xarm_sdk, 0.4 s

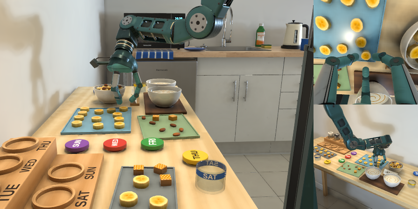R 481 -38 869, 0 0 -100, -9 -100 0, 37, tips 0 -27 152, 23 13 152, -23 13 152. Base. Camera 104 850 1109, 27 -93 -26, -96 -28 0
arm.set_servo_cartesian([481.4, -37.6, 869.2, -179.9, 0.1, -5.1])
arm.set_gripper_position(213)
arm.move_thumb(0.0, -27.4, 152.1)
arm.move_index(23.0, 13.3, 152.5)
arm.move_middle(-23.0, 13.3, 152.4)
base.move(0.0, 0.0, 0.0)

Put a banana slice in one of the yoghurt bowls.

arm.set_servo_cartesian([481.7, -38.5, 844.8, -179.9, 0.1, -5.1])
arm.set_gripper_position(181)
arm.move_thumb(0.0, -25.4, 152.1)
arm.move_index(19.0, 11.3, 151.5)
arm.move_middle(-19.0, 11.3, 151.4)
base.move(-0.1, 0.0, 0.0)
